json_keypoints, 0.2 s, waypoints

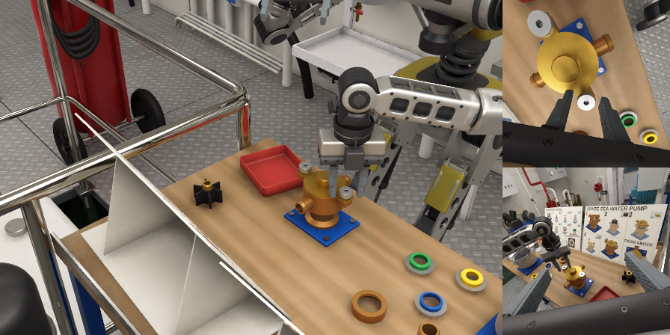R 423 -97 339, 73 61 -29, 64 -77 -1, 110. L 532 179 114, 0 0 -100, -78 63 0, 39. Base. Camera 1190 721 777, -50 -63 -59, -78 63 -1
{"right": {"points": [335.2, -170.4, 373.8, 381.7, -46.7, 339.5, 464.8, -146.7, 338.3]}, "left": {"points": [532.3, 179.2, 233.8, 509.0, 197.8, 113.8, 555.2, 160.7, 113.8]}, "base": [0.0, 0.0, 0.000]}

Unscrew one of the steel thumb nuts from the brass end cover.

{"right": {"points": [335.1, -170.4, 373.8, 381.6, -46.7, 339.6, 464.7, -146.7, 338.3]}, "left": {"points": [532.2, 179.1, 232.6, 508.9, 197.7, 112.6, 555.2, 160.6, 112.6]}}
